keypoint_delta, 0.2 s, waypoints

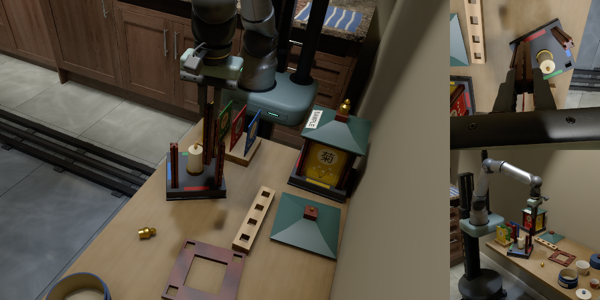R 0 407 592, 1 100 0, -97 1 26, 18. Camera 686, 5 65 76, 100 -8 0

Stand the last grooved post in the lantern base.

R470493539496500506506500496
